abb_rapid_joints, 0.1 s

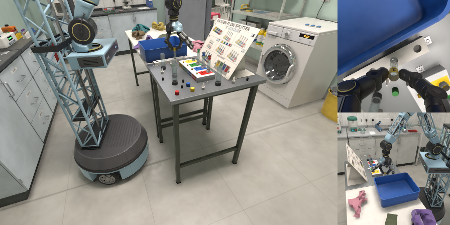R joints -9 26 15 118 -11 37 46, 582 204 903, -1 0 -100, 97 -26 -1, 16, tips 0 -21 176, 30 124 157, 0 18 178, -30 124 157. Torso joints 456. Base. Camera 518 -1096 1290, -1 80 -60, 100 -3 -5
MoveAbsJ [-8.7,26.4,15.1,118.2,-10.9,37.0,46.0], vmax, fine, tool0;
g_MoveTo 16.2;
Set_thumb [0.0,-21.0,175.9];
Set_index [30.3,124.4,157.0];
Set_middle [0.0,18.5,178.4];
Set_ring [-30.3,124.3,157.1];
Set_torso [455.5];
Set_base [0.0,0.0,0.0];

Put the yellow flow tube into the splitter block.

g_MoveTo 0.3;
Set_thumb [0.0,-12.0,171.9];
Set_index [30.3,117.4,163.0];
Set_middle [0.0,2.5,171.4];
Set_ring [-30.3,117.3,163.1];
